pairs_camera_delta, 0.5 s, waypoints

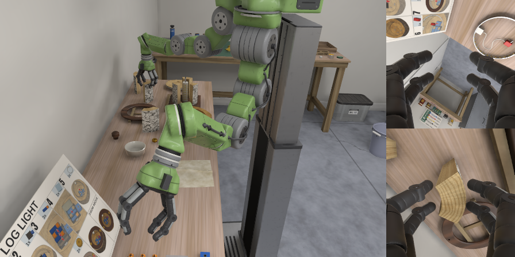R -270 -264 1863, -3 88 48, 88 25 -41, 46, tips 19 -31 147, 18 31 146, -18 31 147, -18 -31 147. L -115 219 691, -35 94 -5, 84 33 43, 51, tips 18 33 147, 18 -33 147, -18 -33 147, -18 33 147. Base. Camera 779, 3 -88 -48

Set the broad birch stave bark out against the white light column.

R: position x=+0 y=+0 z=+0 grip=-18 thumb thumb_x=+0 thumb_y=+8 thumb_z=+0 index index_x=+0 index_y=-7 index_z=+0 middle middle_x=+0 middle_y=-8 middle_z=+0 ring ring_x=+0 ring_y=+8 ring_z=+0 | L: position x=+0 y=+0 z=+0 rotation rx=+0.1 ry=+0.0 rz=+0.0 grip=+1 thumb thumb_x=+0 thumb_y=+0 thumb_z=+0 index index_x=+0 index_y=+0 index_z=+0 middle middle_x=+0 middle_y=+0 middle_z=+0 ring ring_x=+0 ring_y=+0 ring_z=+0 | base forward=+0 left=+0 turn_left=+0.0
